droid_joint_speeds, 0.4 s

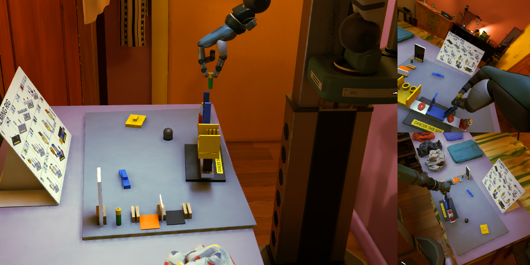R joints 88 2 137 3 19, 104 -432 295, 20 -4 -98, -22 -98 0, 2, tips 15 33 124, 16 56 125, 7 45 62. Torso joints 715. Base. Camera 1592 -633 885, -88 10 -46, 10 99 4

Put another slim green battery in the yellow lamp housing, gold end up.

[-0.27, 0.10, -0.15, 0.04, 0.00, 1.00, 0.000, 0.000, 0.000, 0.000, 0.000, 0.000, 0.000, 0.000, 0.000, 0.000, 0.000, 0.000, 0.000]
